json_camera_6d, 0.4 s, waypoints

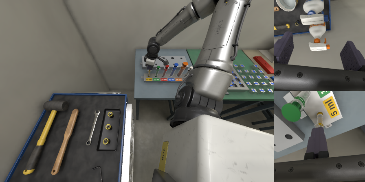R 97 -172 672, 0 50 87, -35 81 -47, 0. L -325 349 -83, 0 51 86, -32 82 -48, 94. Base. Head -71 60. Camera 605, 0 -51 -86
{"right": {"position": [0.097, -0.172, 0.672], "rotation": [0.937, 0.304, -0.175, -0.351, 0.812, -0.466], "gripper": 0.000}, "left": {"position": [-0.325, 0.349, -0.083], "rotation": [0.946, 0.280, -0.164, -0.324, 0.816, -0.479], "gripper": 0.094}, "base": [0.000, 0.000, 0.000], "head": [-1.241, 1.040]}

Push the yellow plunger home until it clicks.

{"right": {"position": [0.097, -0.167, 0.671], "rotation": [0.937, 0.304, -0.174, -0.351, 0.814, -0.464], "gripper": 0.010}, "left": {"position": [-0.325, 0.351, -0.084], "rotation": [0.946, 0.279, -0.165, -0.324, 0.815, -0.480], "gripper": 0.094}, "base": [0.000, 0.000, 0.000], "head": [-1.239, 1.040]}
